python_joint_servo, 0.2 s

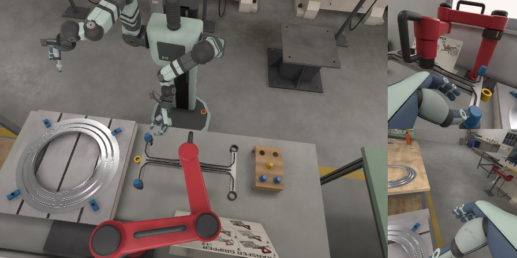R joints 169 -10 -11 91 60 -56 79, 440 -400 479, 51 -26 -82, -64 -75 -16, 81, tips 13 -10 103, 18 89 104, 3 90 105, -11 90 102. L joints 132 -1 52 118 68 36 101, 544 16 240, 64 -55 -54, -64 -77 4, 26, tips 13 -16 105, 20 -55 106, 5 -55 104, -8 -37 47. Torso joints 705. Base. Camera 977 260 1201, -45 -6 -89, -19 98 3
right.servo_j([2.944, -0.169, -0.187, 1.582, 1.054, -0.979, 1.374])
right.gripper.move(0.081)
right.move_thumb(0.013, -0.010, 0.103)
right.move_index(0.018, 0.089, 0.104)
right.move_middle(0.003, 0.090, 0.105)
right.move_ring(-0.011, 0.090, 0.102)
left.servo_j([2.296, -0.019, 0.909, 2.061, 1.181, 0.621, 1.762])
left.gripper.move(0.026)
left.move_thumb(0.013, -0.016, 0.105)
left.move_index(0.020, -0.055, 0.106)
left.move_middle(0.005, -0.055, 0.104)
left.move_ring(-0.008, -0.037, 0.047)
torso.move(0.705)
base.move(0.000, 0.000, 0.000)

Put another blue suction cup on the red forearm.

right.servo_j([2.944, -0.166, -0.185, 1.585, 1.053, -0.975, 1.378])
left.servo_j([2.385, 0.038, 0.856, 2.208, 1.198, 0.600, 1.863])
left.gripper.move(0.043)
left.move_thumb(0.013, -0.009, 0.105)
left.move_index(0.020, -0.068, 0.105)
left.move_middle(0.005, -0.067, 0.105)
left.move_ring(-0.008, -0.036, 0.050)
torso.move(0.706)
